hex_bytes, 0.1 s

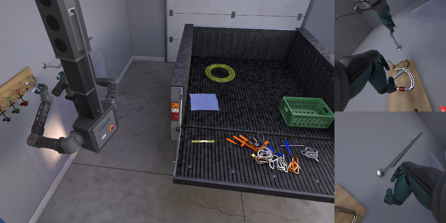R -1099 1052 1821, -99 13 -4, -7 -18 98, 13, tips 17 27 106, 17 67 108, 7 43 74, -10 40 66. L -1162 1023 1557, -96 3 27, -26 27 -93, 13, tips 17 -27 106, 17 -67 107, 6 -43 74, -10 -40 66. Base. Camera 1517, -1 64 77, 100 1 0

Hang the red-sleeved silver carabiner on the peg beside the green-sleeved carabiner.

800800800800800800DCE8008008008008008008008008008008008008078C3752800800800DB5800800800800800800800800800800800800800800800
